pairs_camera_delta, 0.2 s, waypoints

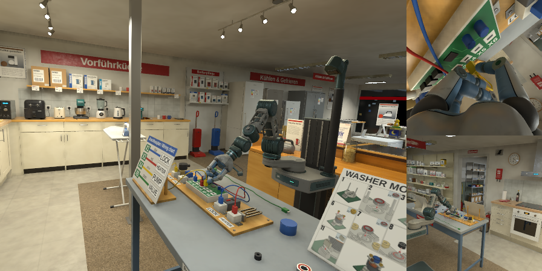R 23 218 1136, -70 66 -27, -51 -73 -46, 0, tips 0 21 129, 16 0 155, 0 -19 96, -17 0 155. Base. Camera 467, 5 -99 -15

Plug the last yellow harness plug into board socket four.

position x=+0 y=+4 z=-1 rotation rx=+0.0 ry=-0.1 rz=+0.0 thumb thumb_x=+0 thumb_y=+8 thumb_z=-8 index index_x=-19 index_y=+0 index_z=-11 middle middle_x=+0 middle_y=-5 middle_z=+3 ring ring_x=+19 ring_y=+0 ring_z=-11 | base forward=+0 left=+0 turn_left=+0.0
